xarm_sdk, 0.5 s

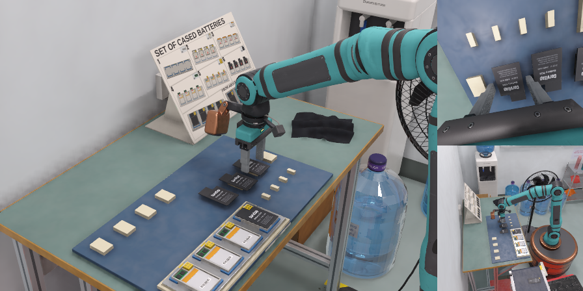R 636 -183 40, 0 0 -100, 2 100 0, 64. Camera 34 904 863, 47 -71 -53, -84 -55 0
arm.set_servo_cartesian([636.4, -183.0, 39.6, 179.7, 0.1, 178.9])
arm.set_gripper_position(498)

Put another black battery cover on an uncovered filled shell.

arm.set_servo_cartesian([636.7, -183.2, 35.3, 179.7, 0.2, 178.9])
